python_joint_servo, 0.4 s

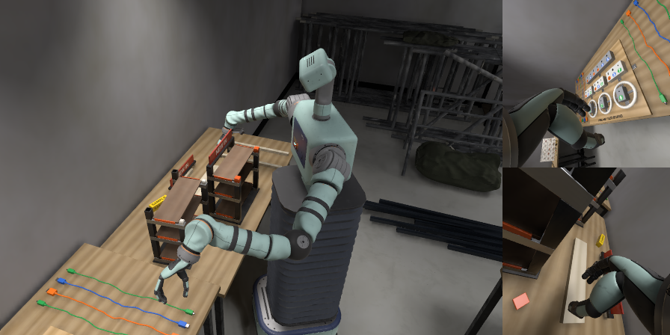R joints -5 62 -4 70 113 -65 -45, 328 -559 162, -10 -5 -99, 84 52 -11, 44, tips 12 11 104, 18 67 105, 3 68 105. L joints 41 58 -12 76 57 -93 31, 564 541 433, -5 45 -89, -99 -13 -2, 44, tips 13 -11 105, 18 -67 105, 4 -67 105. Torso joints 392. Base. Camera 462 1196 1336, -13 -80 -59, -99 15 1
right.servo_j([-0.085, 1.083, -0.077, 1.227, 1.965, -1.126, -0.782])
right.gripper.move(0.044)
right.move_thumb(0.012, 0.011, 0.104)
right.move_index(0.018, 0.067, 0.105)
right.move_middle(0.003, 0.068, 0.105)
left.servo_j([0.722, 1.016, -0.211, 1.330, 1.003, -1.618, 0.537])
left.gripper.move(0.044)
left.move_thumb(0.013, -0.011, 0.105)
left.move_index(0.018, -0.067, 0.105)
left.move_middle(0.004, -0.067, 0.105)
torso.move(0.392)
base.move(0.000, 0.000, 0.000)

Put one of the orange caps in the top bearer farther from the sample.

right.servo_j([-0.242, 0.840, 0.010, 1.171, 1.875, -0.836, -0.978])
right.move_thumb(0.013, 0.011, 0.104)
right.move_middle(0.004, 0.068, 0.105)
left.servo_j([0.726, 1.013, -0.214, 1.324, 0.999, -1.616, 0.535])
left.move_index(0.017, -0.067, 0.105)
